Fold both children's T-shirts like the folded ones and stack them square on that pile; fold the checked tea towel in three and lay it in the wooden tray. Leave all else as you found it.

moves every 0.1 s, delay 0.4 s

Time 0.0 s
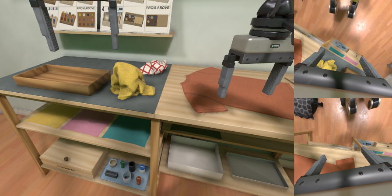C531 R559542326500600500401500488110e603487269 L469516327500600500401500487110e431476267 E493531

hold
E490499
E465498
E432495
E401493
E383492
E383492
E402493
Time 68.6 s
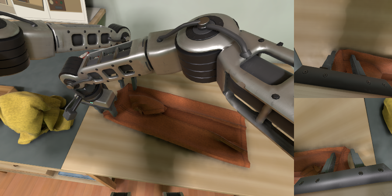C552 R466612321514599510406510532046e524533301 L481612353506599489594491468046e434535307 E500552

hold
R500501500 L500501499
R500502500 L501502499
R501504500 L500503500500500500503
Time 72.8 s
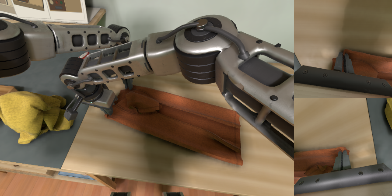C552 R466613322514598511406510532002e524533302 L481613354507599488594489468006e434536308 E500552

hold
hold
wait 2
R501496499 L500497499500500501500
R502487498 L502488499
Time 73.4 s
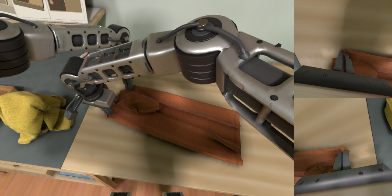C552 R466613322514598510406510532002e524533302 L481613354507599488594489468006e434536308 E500552

R505477497 L505478499
R507470495500500501500 L507471498500500501500
R510467495501500502500 L509470497501500502500
R512468495501500503500 L511470496501501503500
R516469494501500503500 L514471495501501504500
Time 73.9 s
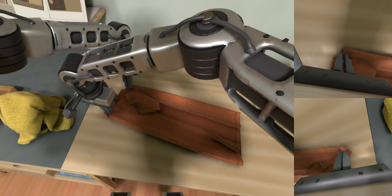C552 R466610321514599510406510532002e525531302 L482611353507599488594490468006e433534307 E500552

R518470494501500503500 L516472495501500504500
R519472494501500503500 L517474494501500504500
R520474493501500503500 L518476493501500504500
R521476492501500504500 L519479493501500503500
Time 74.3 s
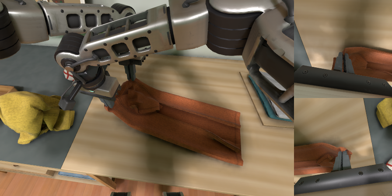C552 R471595319510599511406506532002e533522305 L486597352503599490594494467006e434527308 E500552

R522479492501500504500 L519481494501500503500
R523481492501500504500 L520482493501500504500
R523482492501500505500 L522482492501500504500
R525482491501500505500e535486495 L524483492502500503500
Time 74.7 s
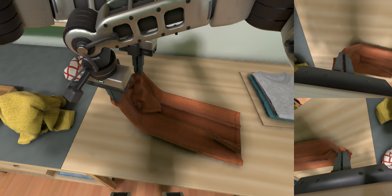C552 R480583316505599514405501532002e545513307 L494586349497600491595500468006e440520308 E500552

R526483490501500505500 L525485492502500503500
R528484490502500505500 L525486491501500504500
R529486490502500505500 L527487490501500504500
R530487489501500505500 L529488490501500503500
